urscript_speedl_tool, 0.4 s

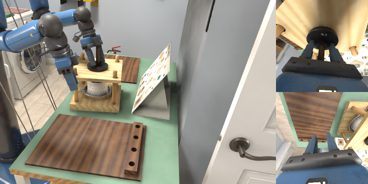R -206 422 722, 25 97 5, -22 0 98, 34. L -159 444 1000, 34 91 -25, 58 0 81, 52. Base. Camera 664, 5 51 86, 100 -9 0

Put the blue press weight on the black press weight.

speedl(in_tool([0.000, 0.000, 0.000, 0.00, 0.00, 0.00]), a=5) # right
rq_move(163) # right
speedl(in_tool([0.088, 0.049, -0.125, 0.00, 0.00, 0.00]), a=5) # left
rq_move(66) # left
set_base([0.000, 0.000, 0.000])
